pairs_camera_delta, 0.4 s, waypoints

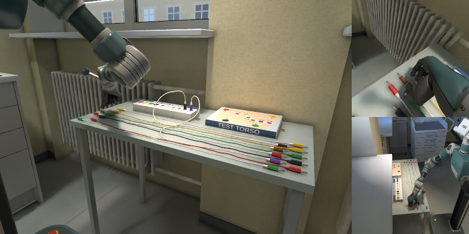R -347 -46 1086, -29 90 33, 8 -32 94, 10, tips 17 30 106, 18 64 107, 7 44 74, -10 40 66, -21 39 59. Base. Camera 338, 1 -95 -32

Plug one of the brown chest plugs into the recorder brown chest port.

position x=-7 y=+15 z=+6 rotation rx=+0.6 ry=-0.2 rz=+1.8 grip=-1 thumb thumb_x=+0 thumb_y=+0 thumb_z=+0 index index_x=+0 index_y=+0 index_z=+0 middle middle_x=+0 middle_y=+0 middle_z=+0 ring ring_x=+0 ring_y=+0 ring_z=-1 little little_x=+0 little_y=+0 little_z=+0 | base forward=+0 left=+0 turn_left=+0.0
